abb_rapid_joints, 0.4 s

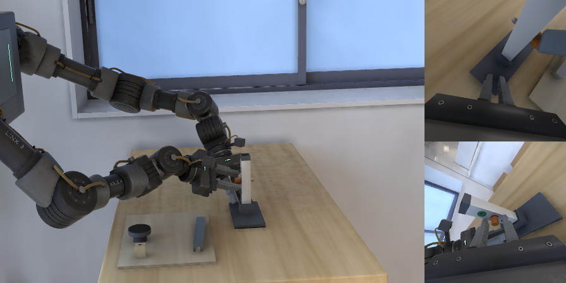R joints 37 1 -61 75 15 -38 82, 687 74 855, 85 38 -37, 1 -71 -70, 30. L joints 60 19 -60 49 -56 -9 -139, 698 143 780, 30 -49 -82, -85 -53 0, 14. Torso joints 736. Base. Camera 588 -1518 1367, 3 97 -25, 100 -4 -3
T_ROB_R: MoveAbsJ [37.4,1.4,-60.5,74.6,14.8,-38.4,81.7], vmax, fine, tool0;
T_ROB_R: g_MoveTo 29.7;
T_ROB_L: MoveAbsJ [59.5,19.3,-59.8,48.9,-56.3,-9.0,-138.7], vmax, fine, tool0;
T_ROB_L: g_MoveTo 13.6;
Set_torso [735.8];
Set_base [0.0,0.0,0.0];

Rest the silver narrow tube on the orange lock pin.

T_ROB_R: MoveAbsJ [34.1,6.6,-60.2,93.5,19.0,-52.4,80.1], vmax, fine, tool0;
T_ROB_L: MoveAbsJ [59.5,25.0,-57.2,62.4,-62.3,-10.6,-133.6], vmax, fine, tool0;
T_ROB_L: g_MoveTo 42.6;
